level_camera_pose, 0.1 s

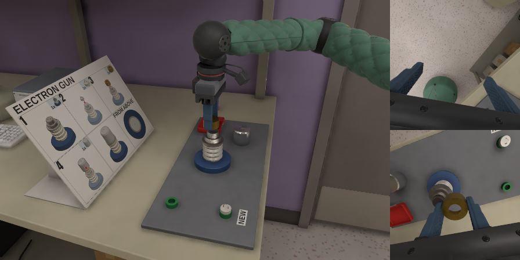R 36 384 722, 0 100 0, -33 0 -94, 41. L -278 243 198, 0 100 0, -10 0 99, 110. Camera 557, -1 49 87, 100 2 0
R509596430500600500467500406041 L431561300500600500490500599110

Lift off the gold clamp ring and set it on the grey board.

R507597418500600500443500418031 L431561299500600500490500599110
